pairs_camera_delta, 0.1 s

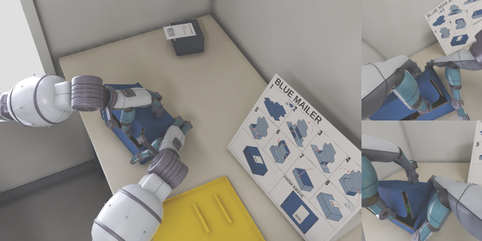R -84 64 1356, -53 9 84, 67 -57 48, 119, tips 21 -44 130, 30 160 130, 6 160 131. L -115 3 1316, 11 57 82, -78 56 -28, 92, tips 21 -1 153, 30 -113 155, 6 -114 154. Base. Camera 1141, 0 -63 -77

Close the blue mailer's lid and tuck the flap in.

R: position x=+0 y=+0 z=+1 rotation rx=+0.1 ry=+0.2 rz=+0.1 thumb thumb_x=+0 thumb_y=+1 thumb_z=+1 index index_x=+0 index_y=-1 index_z=+1 middle middle_x=+0 middle_y=+0 middle_z=+0 | L: position x=-2 y=+6 z=+6 rotation rx=-1.2 ry=-1.2 rz=+1.3 grip=-2 thumb thumb_x=+0 thumb_y=-2 thumb_z=+0 index index_x=+0 index_y=+1 index_z=+0 middle middle_x=+0 middle_y=+1 middle_z=+0 | base forward=+0 left=+0 turn_left=+0.0
